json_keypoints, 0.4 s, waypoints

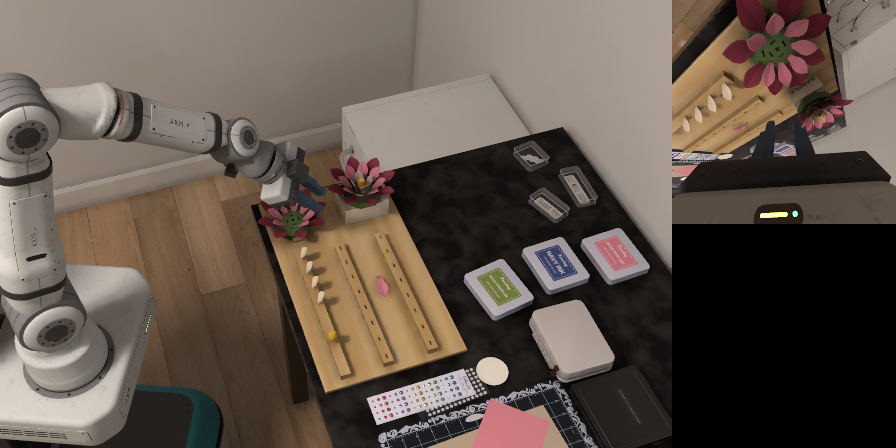R 495 275 119, 59 17 -79, 5 97 25, 24. Base. Camera 642 -741 1258, -7 64 -76, 100 9 -2
{"arm": {"points": [424.2, 254.9, 213.9, 493.9, 253.7, 113.7, 496.3, 296.3, 124.5]}, "base": [0.0, 0.0, 0.000]}

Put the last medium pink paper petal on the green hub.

{"arm": {"points": [485.1, 200.3, 235.5, 524.6, 218.7, 121.6, 538.8, 255.6, 141.0]}, "base": [-0.2, 0.0, 0.000]}
